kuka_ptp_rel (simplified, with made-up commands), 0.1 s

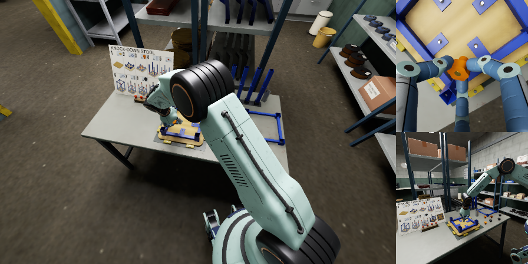R joints -27 47 82 -36 42 -122, 564 214 118, 26 -24 -94, -96 4 -28, 22, tips 0 -21 145, 13 8 144, -18 11 145. Torso joints 267. Base. Camera 42 195 783, 54 -12 -84, -21 -98 0

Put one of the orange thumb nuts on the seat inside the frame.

PTP_REL {A1 1.44, A2 0.07, A3 0.15, A4 2.98, A5 -3.17, A6 -0.62}
GRIP(7.1)
SET_thumb({thumb_x -0.5, thumb_y 1.4, thumb_z -1.3})
SET_middle({middle_x 1.1, middle_y -0.5, middle_z -1.1})
